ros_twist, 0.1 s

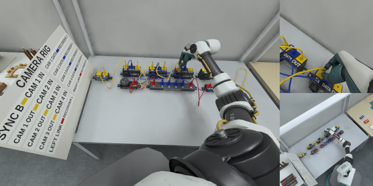R 513 -595 881, 8 19 -98, 94 -35 1, 0, tips 15 36 125, 18 53 126, 7 44 67, -9 40 59, -21 39 54. Base. Head -29 50. Camera 87 -41 1402, 52 -31 -80, -48 -88 3

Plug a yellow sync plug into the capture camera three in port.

twist: {linear: {x: -0.004, y: 0.002, z: -0.026}, angular: {x: 0.00, y: 0.00, z: 0.00}}
gripper: {position: 0.000}
thumb: {thumb_x: 0.000, thumb_y: 0.000, thumb_z: 0.000}
index: {index_x: 0.000, index_y: 0.000, index_z: 0.000}
middle: {middle_x: 0.000, middle_y: 0.000, middle_z: -0.015}
ring: {ring_x: 0.000, ring_y: 0.000, ring_z: 0.000}
little: {little_x: 0.000, little_y: 0.000, little_z: 0.000}
cmd_vel: {linear: {x: 0.000, y: 0.000}, angular: {z: 0.00}}
head: {pan: 0.00, tilt: 0.00}
